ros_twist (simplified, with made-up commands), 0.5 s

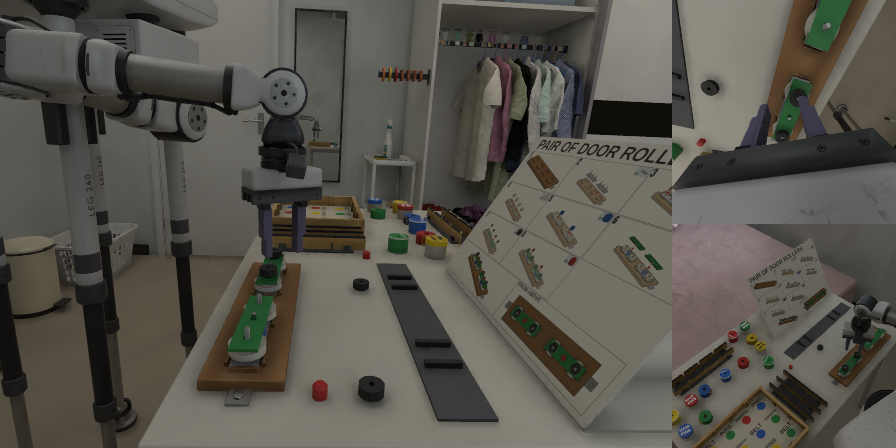R 583 -247 86, 1 0 -100, -69 -72 0, 40. Base. Camera 792 -794 274, -22 94 -25, 97 23 4

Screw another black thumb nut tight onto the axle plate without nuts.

twist: {linear: {x: 0.181, y: 0.114, z: -0.028}, angular: {x: 0.00, y: 0.01, z: 2.00}}
gripper: {position: 0.044}
cmd_vel: {linear: {x: 0.000, y: 0.000}, angular: {z: 0.000}}
